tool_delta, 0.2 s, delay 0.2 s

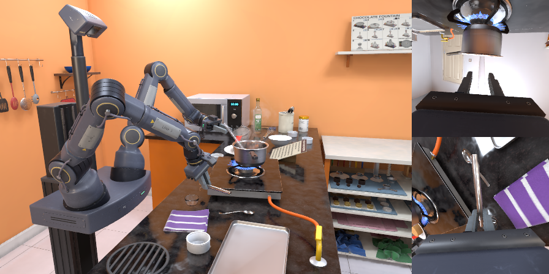R -5 456 1091, 27 91 32, -59 42 -69, 12. L 99 324 1459, 76 21 -62, 63 0 78, 36. Base. Camera 1430, 0 24 97, 100 1 0

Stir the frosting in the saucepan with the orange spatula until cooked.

R500500500500500500488 L499500493500501500499 B500500500
